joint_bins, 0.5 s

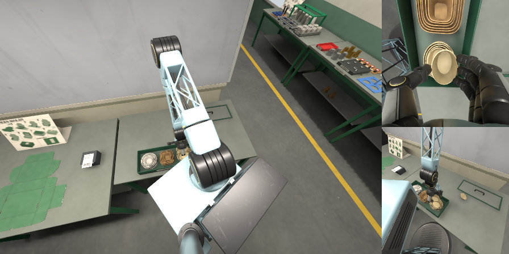R joints 20 66 3 138 6 -26 6, 383 -93 134, 3 -1 -100, 86 -51 3, 60, tips 0 -44 176, 30 32 178, 0 39 178, -30 31 178. Torso joints 867. Base. Camera -9 157 1184, 40 -35 -85, -66 -75 0

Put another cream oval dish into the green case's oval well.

131 139 125 127 123 118 126 77 128 128 128 128 128 128 128 128 128 128 128 128 128 128 128 128
